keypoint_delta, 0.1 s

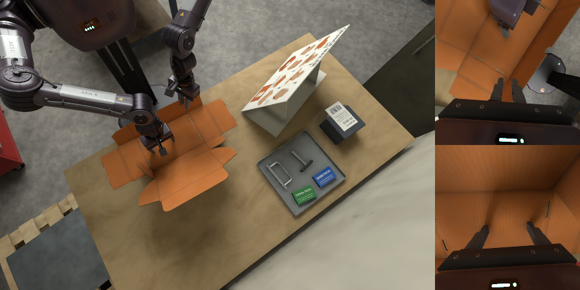R -223 891 302, 0 100 0, -84 0 -55, 84. L -126 798 444, -10 98 -18, -83 2 55, 18. Base. Camera 1786, 1 95 32, 100 -1 0

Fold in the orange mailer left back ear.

R499507500503499505496500500 L527500497483495493477501506 B500500500
